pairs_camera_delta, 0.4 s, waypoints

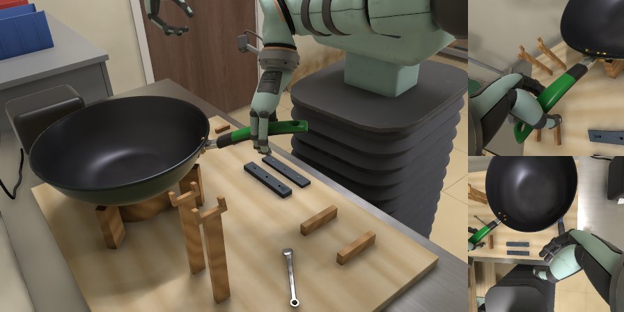R -96 -266 820, 86 51 -4, -45 79 43, 19, tips 13 24 104, 18 55 105, 4 55 105. L 57 -30 701, 14 78 61, 36 -62 70, 39, tips 13 -16 104, 18 -65 105, 3 -69 105. Base. Camera 1397, -7 -83 -56

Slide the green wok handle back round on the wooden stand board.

R: position x=+0 y=+0 z=+0 grip=+1 thumb thumb_x=+0 thumb_y=+0 thumb_z=+0 index index_x=+0 index_y=+0 index_z=+0 middle middle_x=+0 middle_y=+0 middle_z=+0 | L: position x=+0 y=+0 z=+0 grip=-9 thumb thumb_x=+0 thumb_y=-6 thumb_z=+0 index index_x=+0 index_y=+7 index_z=+0 middle middle_x=+0 middle_y=+9 middle_z=+0 | base forward=+0 left=+0 turn_left=+0.0
